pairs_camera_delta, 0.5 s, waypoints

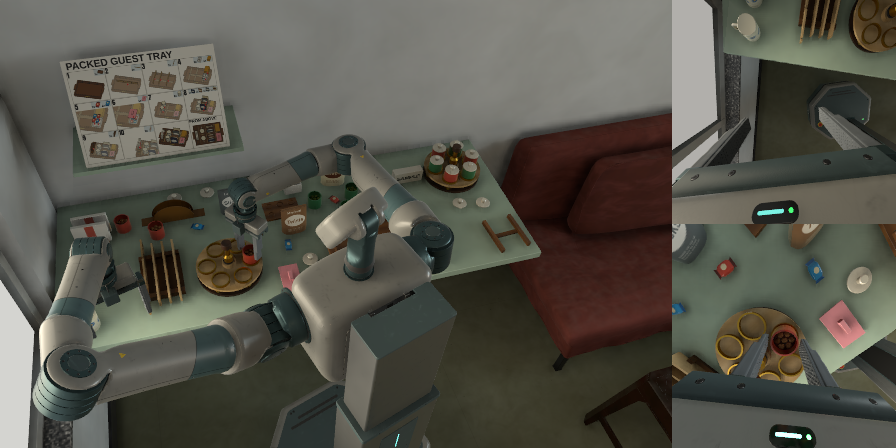R -272 83 1874, -4 65 76, 82 46 -35, 58. L -527 233 1457, -3 66 75, 84 -38 38, 128. Base. Camera 1558, 4 -66 -75

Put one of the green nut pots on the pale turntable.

R: position x=+63 y=-83 z=-2 rotation rx=+0.0 ry=+0.1 rz=-0.1 | L: position x=+0 y=+0 z=+0 rotation rx=+0.0 ry=-0.1 rz=+0.0 | base forward=+0 left=+0 turn_left=+0.0
